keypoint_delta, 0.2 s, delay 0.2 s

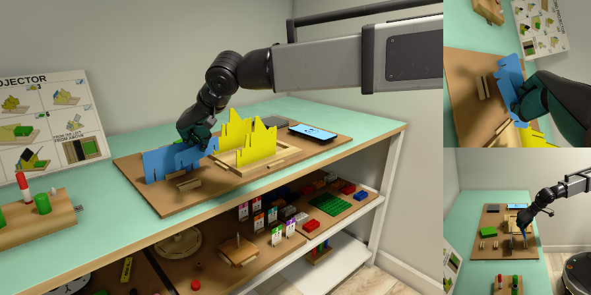R -62 282 668, 19 92 34, -92 4 40, 0, tips 16 42 121, 20 60 122, 4 54 123, -12 52 119, -28 55 107. Base. Camera 1147, -1 39 92, 100 3 0

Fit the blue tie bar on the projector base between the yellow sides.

R528484519479499515476500503t500508497i500496499m501494497r500500500l500500500
